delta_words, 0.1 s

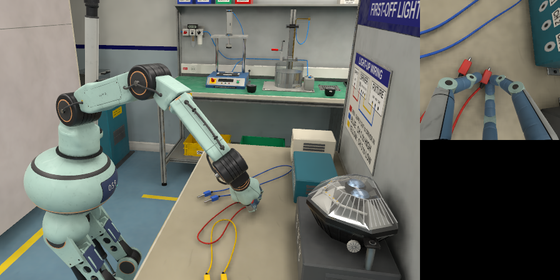R 142 592 986, 35 78 53, 83 1 -56, 10, tips 0 -26 147, 8 3 148, -4 2 147. Base. Camera 608, 0 35 94, 100 0 0

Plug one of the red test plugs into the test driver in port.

R down 2 away 1 tipaway 0 close 5t500510496i482492489m514492491 B500500500
